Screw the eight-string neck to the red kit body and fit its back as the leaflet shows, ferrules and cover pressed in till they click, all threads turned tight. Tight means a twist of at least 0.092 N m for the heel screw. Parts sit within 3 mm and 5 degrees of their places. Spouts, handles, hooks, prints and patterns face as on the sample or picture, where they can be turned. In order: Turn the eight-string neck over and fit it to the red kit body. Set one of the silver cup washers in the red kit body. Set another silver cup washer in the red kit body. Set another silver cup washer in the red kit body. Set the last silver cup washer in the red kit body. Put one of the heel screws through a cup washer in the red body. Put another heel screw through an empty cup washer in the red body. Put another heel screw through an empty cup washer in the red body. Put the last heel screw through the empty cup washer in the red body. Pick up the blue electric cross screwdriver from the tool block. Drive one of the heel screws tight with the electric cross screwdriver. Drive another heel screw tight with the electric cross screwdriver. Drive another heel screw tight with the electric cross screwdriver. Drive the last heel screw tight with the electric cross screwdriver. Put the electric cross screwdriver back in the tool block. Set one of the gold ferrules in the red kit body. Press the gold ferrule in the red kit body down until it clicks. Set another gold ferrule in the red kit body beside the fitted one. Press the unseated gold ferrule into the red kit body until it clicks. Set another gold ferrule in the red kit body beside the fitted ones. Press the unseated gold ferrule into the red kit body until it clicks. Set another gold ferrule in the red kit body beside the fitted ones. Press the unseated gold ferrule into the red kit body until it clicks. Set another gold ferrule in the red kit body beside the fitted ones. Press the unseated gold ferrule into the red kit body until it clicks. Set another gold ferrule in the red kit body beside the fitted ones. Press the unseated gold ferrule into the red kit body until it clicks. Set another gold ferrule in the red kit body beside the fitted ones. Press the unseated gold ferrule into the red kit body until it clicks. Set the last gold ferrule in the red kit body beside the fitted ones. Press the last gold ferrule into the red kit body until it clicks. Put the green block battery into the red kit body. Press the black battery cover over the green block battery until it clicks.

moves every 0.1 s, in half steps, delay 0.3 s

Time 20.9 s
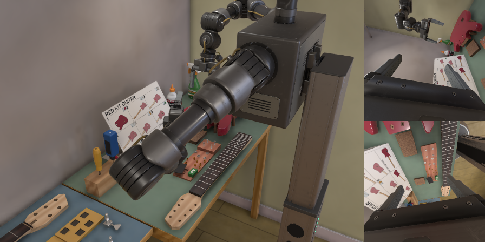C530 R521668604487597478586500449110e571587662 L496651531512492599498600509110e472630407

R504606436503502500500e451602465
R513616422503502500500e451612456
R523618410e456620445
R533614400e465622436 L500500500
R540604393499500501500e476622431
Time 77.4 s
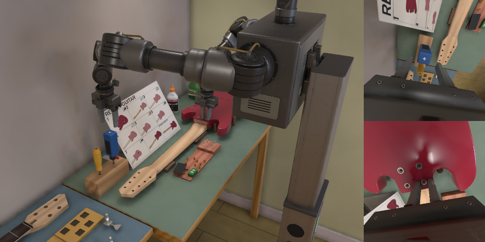C530 R527723637500600500585500448020e569615659 L425677546500600500585500448060e450586494

R513480445
R519486419
R523494401
R524508391
R524518391e446536460
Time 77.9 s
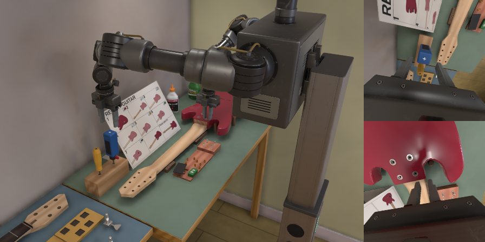C530 R529718628499600500585501448020e569613659 L425677546500600500585500448060e450586494

R521526408
R517526427
R513524451
R509518469
R503510486
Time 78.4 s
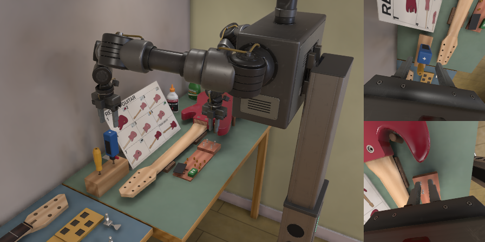C530 R535722602500600500585501448020e558620651 L424677545500600500585500448060e450586494

R501504496
hold
hold
hold
R499504499
R497512500
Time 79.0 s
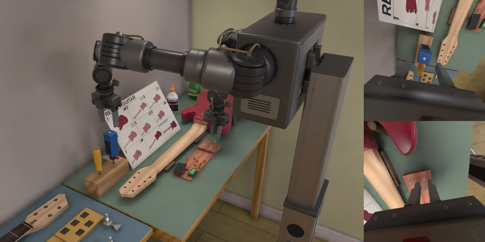C530 R536725596500600500585500448020e555626647 L425677546500600500585500448060e450586494

R499520501
R499526501
R499526501
R500524500
R499516501
R500510500
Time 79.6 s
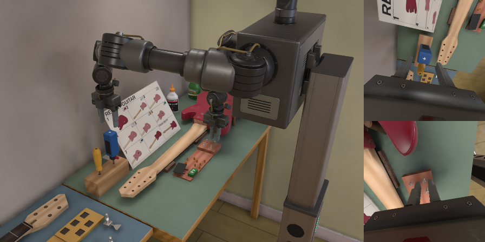C530 R536729597500600500585500448020e555628646 L425677545500600500585500448060e450586494

hold
hold
R500500500500500500480
hold
hold
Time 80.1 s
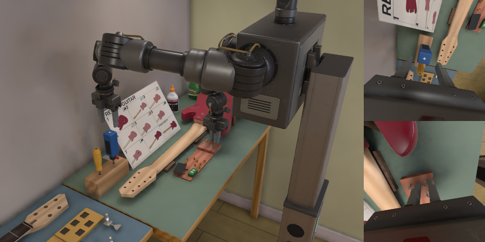C530 R536733597500600500585500448020e556631645 L425677545500600500585500448060e450586494

hold
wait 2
R501490499
R501480499
R500464500
R500452503e489464508
